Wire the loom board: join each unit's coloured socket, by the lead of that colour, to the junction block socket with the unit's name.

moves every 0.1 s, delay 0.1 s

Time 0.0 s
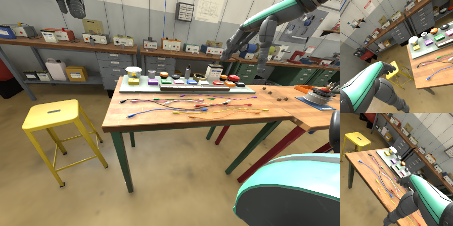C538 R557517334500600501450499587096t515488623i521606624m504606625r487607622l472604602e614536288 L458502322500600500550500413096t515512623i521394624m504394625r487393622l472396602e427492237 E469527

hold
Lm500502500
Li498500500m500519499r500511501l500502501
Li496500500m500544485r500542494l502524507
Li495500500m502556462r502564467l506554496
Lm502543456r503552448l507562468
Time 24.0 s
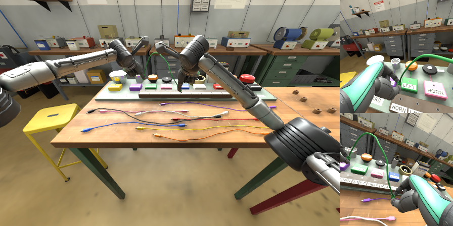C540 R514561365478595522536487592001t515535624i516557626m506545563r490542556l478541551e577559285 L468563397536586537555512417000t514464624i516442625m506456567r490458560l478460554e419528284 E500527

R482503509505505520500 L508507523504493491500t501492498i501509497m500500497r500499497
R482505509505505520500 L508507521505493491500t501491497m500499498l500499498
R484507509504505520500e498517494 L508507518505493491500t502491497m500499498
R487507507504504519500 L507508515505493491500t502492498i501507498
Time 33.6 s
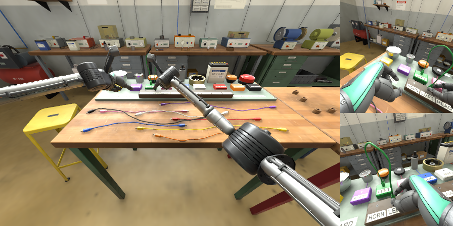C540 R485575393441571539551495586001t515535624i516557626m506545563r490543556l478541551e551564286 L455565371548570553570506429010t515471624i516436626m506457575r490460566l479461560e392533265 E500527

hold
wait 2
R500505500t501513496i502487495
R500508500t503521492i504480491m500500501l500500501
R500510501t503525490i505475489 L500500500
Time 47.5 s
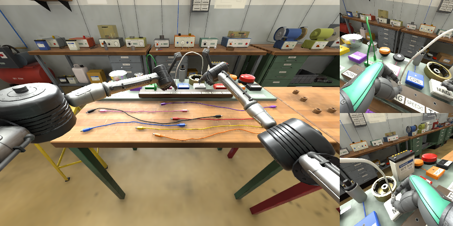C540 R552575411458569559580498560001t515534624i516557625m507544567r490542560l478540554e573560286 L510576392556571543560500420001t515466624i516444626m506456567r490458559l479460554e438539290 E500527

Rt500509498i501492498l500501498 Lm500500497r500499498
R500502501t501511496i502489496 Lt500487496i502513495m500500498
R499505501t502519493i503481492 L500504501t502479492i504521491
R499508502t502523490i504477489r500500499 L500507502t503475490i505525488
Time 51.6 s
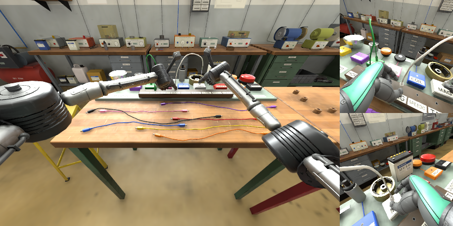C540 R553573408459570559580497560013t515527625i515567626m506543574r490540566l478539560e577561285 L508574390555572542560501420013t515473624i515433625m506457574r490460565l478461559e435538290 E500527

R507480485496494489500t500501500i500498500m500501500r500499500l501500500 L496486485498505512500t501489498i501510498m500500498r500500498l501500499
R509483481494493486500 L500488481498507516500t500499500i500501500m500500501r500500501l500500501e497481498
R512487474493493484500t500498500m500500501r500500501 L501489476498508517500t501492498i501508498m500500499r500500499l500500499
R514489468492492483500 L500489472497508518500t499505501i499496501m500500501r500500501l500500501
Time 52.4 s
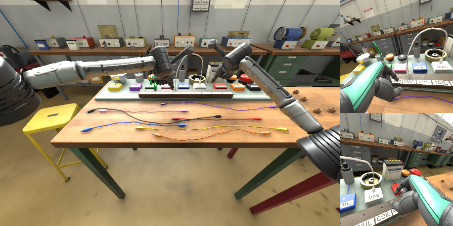C540 R564562387481589541564480574010t515529624i515565626m506543574r490540566l479539560e594558278 L505564371529591531541518411009t515470624i515436625m506457574r490460566l479461560e428525287 E500527

R518500461492492483500 L497496466497508518500e498482495
R518501461491492484500 L497498466496507518500
R518502460491493484500 L497499466496507518500
R518503460492493483500 L497500465497508518500
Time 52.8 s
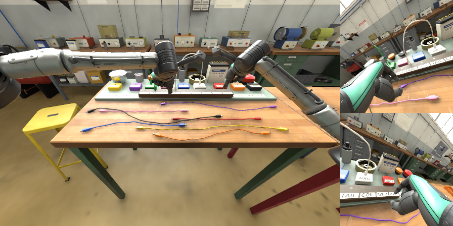C540 R571562373497595531552475582010t515529624i515565626m506543574r490540566l479539560e605557271 L503563358510596527528523407009t515471624i515436625m506457574r490460566l479461560e427518285 E500527

R518505461492492483500e524492477 L496501465497508518500
R518505461491492483500e523490476 L495503466497508518500
R518506461492492483500 L495506466496507518500
R518509461492492484500 L495508467496507518500
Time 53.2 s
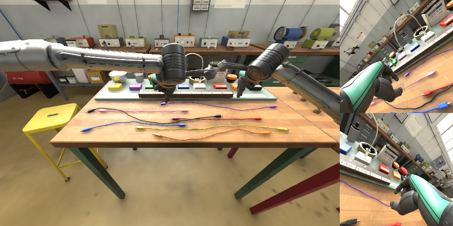C540 R580564354520596519535474590010t515529624i515565626m506543574r490540566l479539560e615554262 L500563342485596523509524403009t515471624i515436625m506457574r490460566l479461560e427513283 E500527

R518511462492493484500 L495511468497508518500e506491498
R518512463492493483500 L495514469497508518500e509492499
R518515464491493483500 L495517470497507518500e511495501
R518518465491493483500 L496520473497507518500e514498503
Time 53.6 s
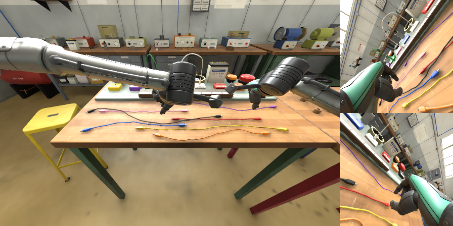C540 R588568338541590513519478596010t515529624i515565626m506543574r490540566l479539560e623551250 L497568329464591522493521402009t515471624i515436625m506457574r490460566l479461560e429509282 E500527

R517521468492492483500 L496524477497508518500e517498503
R515523474492492484500 L497526482496508518500
R512525480492493484500 L498525487497507517500
R508521488494495487500 L499520493498506514500
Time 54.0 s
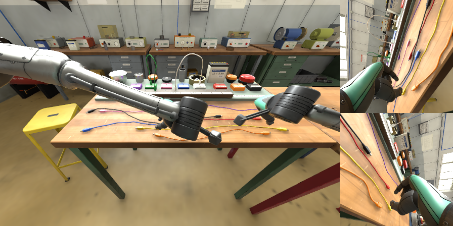C540 R596576325560579509504486599010t515529624i515565626m506543574r490540566l479539560e628547239 L494577319444579524477513403009t515471624i515436625m506457574r490460566l479461560e436509284 E500527

R505515494496496491500 L499514497498504510500
R502507497497498495500 L500507499499502505500
R500502499499499498500
hold
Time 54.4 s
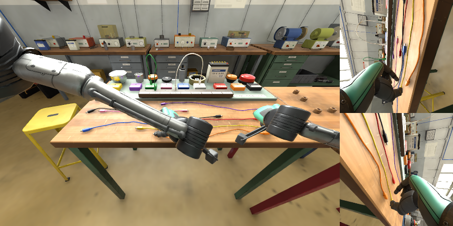C540 R599582321570571507497492600010t515529624i515565626m506543574r490540566l479539560e628548236 L493583317434571526470507405009t515471624i515436625m506457574r490460566l479461560e441511285 E500527

R500500500
R500501500 L500500500
R500505500 L500505500
R499510500 L501511500
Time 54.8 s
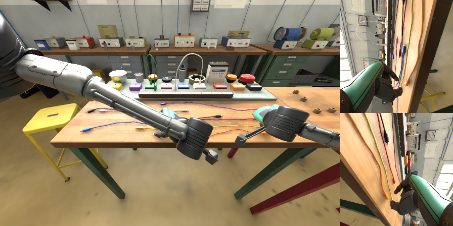C540 R599583321571570507497493600010t515529624i515565626m506543574r490540566l479539560e628548236 L494583317434571526470507405009t515471624i515436625m506457574r490460566l479461560e442511285 E500527

R499514500 L501515500499499500500
R499515500t500503500i500497500 L501515500t500497500i500501500
R499512500t500505500i500495500 L501512500t500495500i500504500
R500507499i500494500 L500507500501500500500
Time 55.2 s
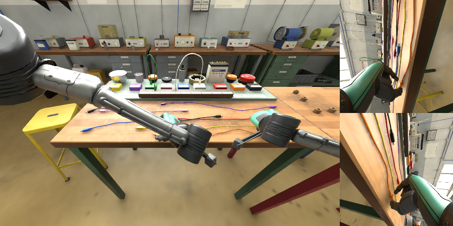C540 R598588321571570507497493600008t515530624i515563626m506543574r490540566l479539560e628549236 L494589317434571525471506405008t515470624i515436625m506457574r490460566l479461560e443514286 E500527

R500503500t500504500i500494500 Lt500496500i500504500
Rt502504500i501494500 Lt500496500i500504500
Rt502504500i501494500 L500501500t501496500i500504500
Rt502503500i500498499 Lt501498500i500501500
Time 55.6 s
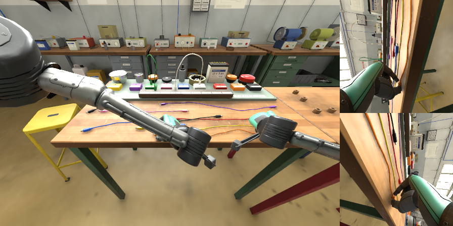C540 R598590321571570508497493600002t513533625i516558626m506543574r490540566l479539560e628550237 L494590318434571525471507405001t514465624i516440626m506457574r490460566l479461560e444515287 E500527

Rt502505499i501494498m500500499r500500499l500500499 Lt502497499i501504499l500500499
Rt503509497i502490496m500500497r500500497l500500498 Lt502492497i501508497m500500497r500500497l500500498
R501501500t503511496i502488496l501500497 Lt503490497i502510497l501500497
R501500500t503511497i502487496m500500497r500500497 L500500500t503490497m500500497
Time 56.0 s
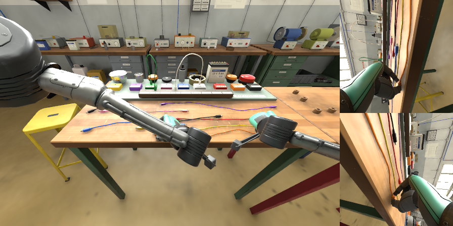C540 R598589321571570508497493600000t513535624i516557626m506543573r490540565l479539559e628550237 L494590318434571525471507405000t514464624i516442625m506457572r490460564l479461558e444515287 E500527

R500495500m500500497r500500497l501501497 L500494500m500500497r500500497l501499497
R500489500t502510497i502488496m500500497r500500497 L500488500i501509497m500500497e498490496
R500484500t502509498i502490497m500500497r500500497l500500498 L500484500t501492498i500508498m500500497r500500497l500500498
R500485499t501506498i501494498m500500497r500500497l500500498 L500485500t501495499i500505499m500500497r500500497l500500498
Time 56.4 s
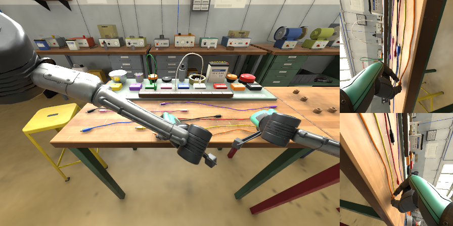C540 R598587321571570507497493600000t514534624i516556626m506544569r490540561l479540555e628549236 L494587317434571525471507405000t515464624i516442625m506457569r491460561l479460555e443513286 E500527

R500490499i501495498m500500497r500501498l500501498 L500490500t501496499i501504499r499499498
Rm500501499l500501499 L500496500m500499499l500499499
Ll500499500
Rt501506499m500500501r499501501l500500501 Lm500500501r500499501
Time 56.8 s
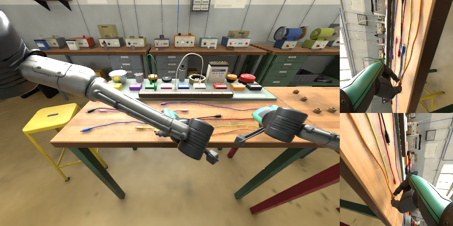C540 R598583321571570507497493600001t514534624i516556626m506544566r490541559l479540553e628548236 L494584317434571525471507405001t515464624i516442626m506456567r490459559l479460554e443511285 E500527

hold
hold
R499497501500501504500 L500497501500499496500
R499494502501502509500 L501495503500498491500
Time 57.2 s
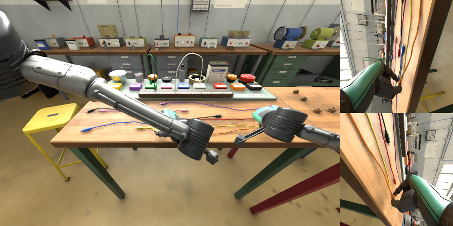C540 R598583321571570507497493600001t514534625i516556626m506544567r490541560l478540554e628548236 L494584317434571525471507405001t515464624i516442626m506456567r490459560l479459554e443511285 E500527

R499491504502502514500 L501492505500496486500
R498490504502502517500 L502490505499495482500
R498489504502503519500 L502488506499495480500
R499488504502503520500 L501488507500495480500
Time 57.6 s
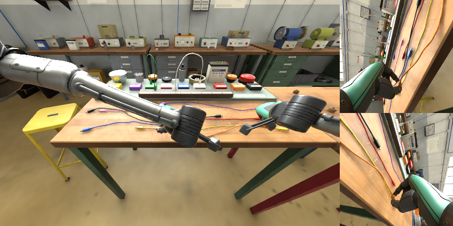C540 R597581322558581507501491600001t514534625i516556626m506544567r490541560l478540554e629546234 L495581319446581522477511403001t515464624i516442626m506456567r490459560l479459554e435512285 E500527

R499488505502503520500 L501489507500495480500e474503494
R499489505502503520500 L501490506500494480500e476504494
R499489504503503520500 L501490506500494480500e475504493
R499489504503503520500 L501490506500495480500
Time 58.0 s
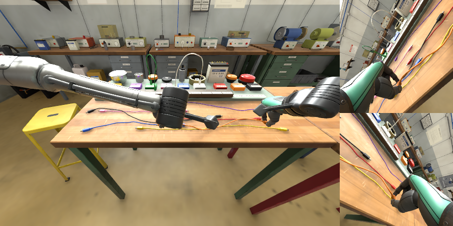C540 R596577325530595508509489599001t514534625i516556626m506544567r490541560l478540554e630541229 L497577322473595518490516402001t515464624i516442626m506456567r490459560l479459554e425514283 E500527

R498490504502503520500 L501490506500495480500
R499491505502503520500 L502491506499495480500
R499493504502503520500 L502493506499495480500
R499494504502503520500 L501494506500495480500
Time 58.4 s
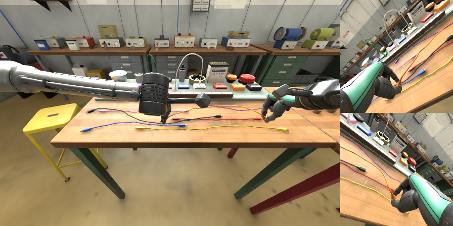C540 R594573327502599511516489598001t514534625i516556626m506544567r490541560l478540554e631537224 L499573325500599516502516401001t515464624i516442626m506456567r490459560l479459554e415517280 E500527

R499495504502503520500 L501495506500495480500
R499496504502503520500 L501496506500494480500e482512492
R499497504503503520500 L501496506500494479500e483511491
R499496504503503520500 L502497506500495479500
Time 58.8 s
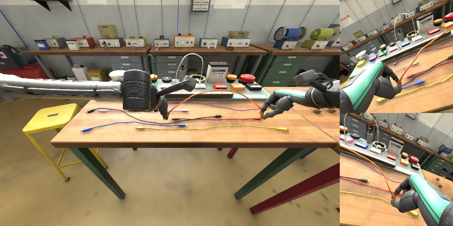C540 R592571328478597514522491597001t514534625i516556626m506544567r490541560l478540554e631535220 L500571327523596516512514402001t515464624i516442626m506456567r490459560l479459554e407523277 E500527

R499496504502503520500 L502497506499495480500
R498497504502503520500 L502496506499495480500
R498497505502503520500 L502496506500495480500
R498497504502503519500 L501498505500495481500
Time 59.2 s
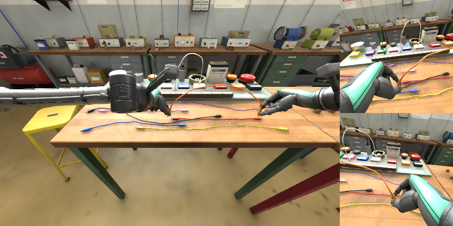C540 R591569330449584519529495596001t514534625i516556626m506544567r490541560l478540554e631533216 L502569330552584518524507403001t515464624i516442626m506456567r490459560l479459554e401528273 E500527

R499497503502502516500 L501498504500496484500
R499499502501501512500 L501499503500497488500e494506495
R500499502501501506500 L501499502500498493500
hold
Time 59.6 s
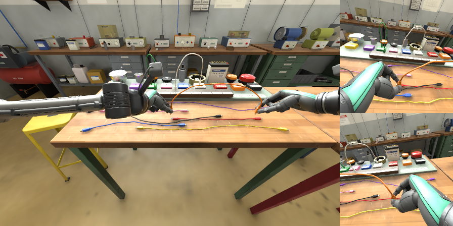C540 R590568332434572522531500595001t514534625i516556626m506544567r490541560l478540554e631532215 L503568332567571521530501404001t515464624i516442626m506456567r490459560l479459554e397533271 E500527

hold
R499499499
B500499500
B502491500
B506477500
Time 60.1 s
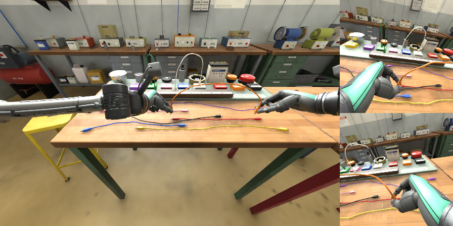C540 R589568332434571523532499595001t514534625i516556626m506544567r490541560l478540554e631532215 L503568332567571522530501405001t515464624i516442626m506456567r490459560l479459554e397533270 E500527

B511461500
B514450500
B515446499
B513450499
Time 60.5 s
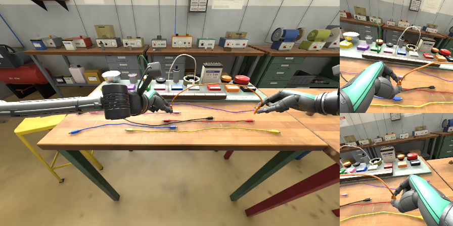C540 R589568332434572523532499595001t514534625i516556626m506544567r490541560l478540554e632532215 L503568332567571522530501405001t515464624i516442626m506456567r490459560l479459554e397533271 E500527

B511460500
B507474501
hold
hold
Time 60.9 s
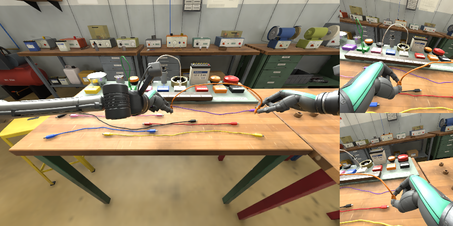C540 R589568332433571523532500595001t514534625i516556626m506544567r490541560l478540554e630532215 L503568332567571522530501405001t515464624i516442626m506456567r490459560l479459554e396533270 E500527

hold
hold
hold
hold
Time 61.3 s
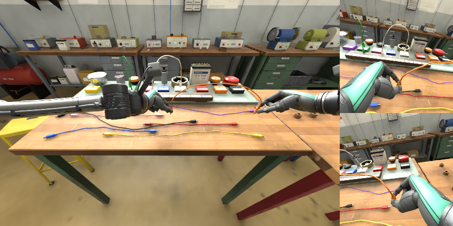C540 R590568332434571523532499595001t514534625i516556626m506544567r490541560l478540554e632532215 L503568332567571522530501405001t515464624i516442626m506456567r490459560l479459554e398533271 E500527

hold
hold
hold
hold
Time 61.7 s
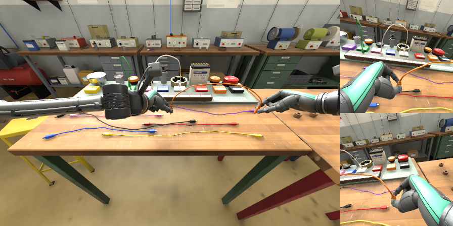C540 R589568332434571523532499595001t514534625i516556626m506544567r490541560l478540554e631532215 L503568332567571522530501405001t515464624i516442626m506456567r490459560l479459554e397533270 E500527

hold
R499495505500501500500 L503495503
R497489513500502501500 L507490508
R494485527500503501500 L514485518501499499500
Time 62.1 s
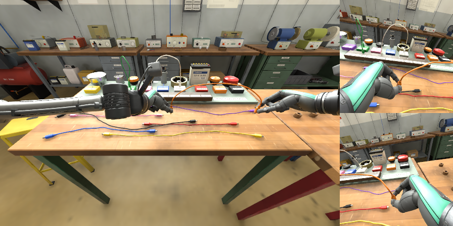C540 R589567333434571523532500595001t514534625i516556626m506544567r490541560l478540554e631533215 L503568332567571522530501405001t515464624i516442626m506456567r490459560l479459554e397533271 E500527

R492485539499503501500 L521484527501498499500
R491488549499504501500 L525487535501498499500e529492521
R491492554500505501500t500507498 L526491539501498499500t500496499l500500501
R491495556500505501500t501508497i501493498 L526495540t500495498i500505498
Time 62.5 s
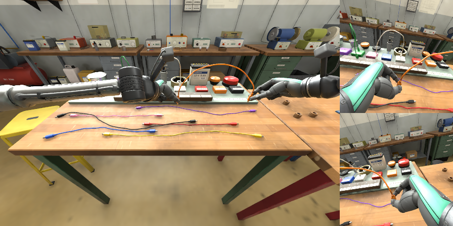C540 R586562347434570525536501593001t514534625i516556626m506544567r490541560l478540554e630542231 L511562342568570523532501405001t515464624i516442626m506456567r490459560l479459554e406531278 E500527

R492498556500505501500t501509497i501492498m500500499r500501499l500500499 L525499540502498499500t500494498i500506498m500500499r500500499l501500500
R492502556500505501500t501509497i501491497m500501498r500501498e473511552 L525502541t501492498i501507498m500500498r500499498l500500499e537503517
R493505556500505500500t501510497i501489496m500500497r500501497l500501498 L525505541502498499500i501508498m500500497l500500498e538504515
R494507556500504500500t502511497i502488496m500500497 L525507541t502491498i502509497r500499498e540506513
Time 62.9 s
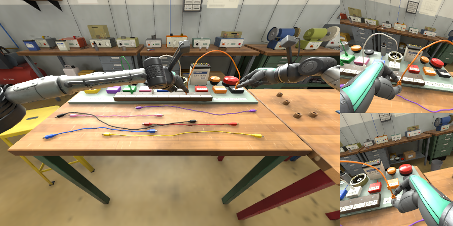C540 R583561370434569528542503591000t513535624i516557626m506544566r490542559l478540554e621550253 L522561359568569526534502406000t514464624i516442625m506456567r490458559l479459554e421531285 E500527

R495510554500505501500m500500498r500501498l500501498 L524511540501498499500t502490497m500499498r500499498l500499498e543509512
R497512551500505501500 L522513538502498499500m500499498e542509509
R498514546501505500500m500501499 L519515533502498499500
R499515534501504500500 L514515525502498499500
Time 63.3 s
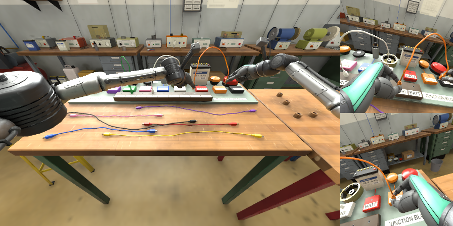C540 R581564393434568531547505588000t513535624i517556626m506544564r490543557l478542551e605550273 L532565375568568528535502407000t515464624i517442625m506455564r490457557l478458552e438534290 E500527

R500516521501504500500 L509515515
R502514510 L504514507
R501511503t502509498i501490497r500500499 L501511502t501492498i500508497r499500499
R501506500t502506499i501493498m500500501r500499500 L500506500t501495499i500505498r499500500
